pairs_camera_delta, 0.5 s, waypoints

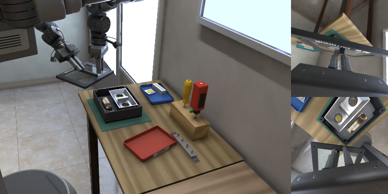R -205 -124 1192, -7 86 51, -16 49 -85, 22. L -309 -137 1257, 67 75 -4, 50 -40 76, 11. Base. Camera 658, 6 -86 -50

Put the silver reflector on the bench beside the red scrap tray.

R: position x=+91 y=+59 z=-35 rotation rx=+1.8 ry=-23.5 rz=-14.1 | L: position x=-1 y=-1 z=+0 rotation rx=-0.1 ry=+0.1 rz=-0.3 grip=-11 | base forward=+0 left=+0 turn_left=+0.0
